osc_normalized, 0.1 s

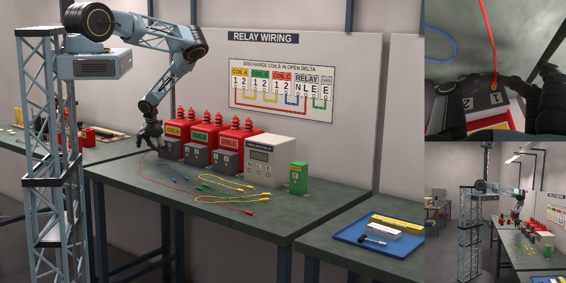R 203 735 64, 4 39 -92, -72 65 24, 6, tips 0 -17 157, 30 94 176, 0 12 161, -30 94 176. Base. Camera 459 -1898 763, 1 97 -24, 100 -1 0

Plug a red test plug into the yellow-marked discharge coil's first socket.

[0.006, 0.007, -0.005, 0.000, 0.000, 0.000, 1.00, 0.000, 0.000, 0.000, 0.000, 0.000, 0.000, 0.000, 0.000, 0.000, 0.000, 0.000, 0.000, 0.000, 0.000, 0.000]
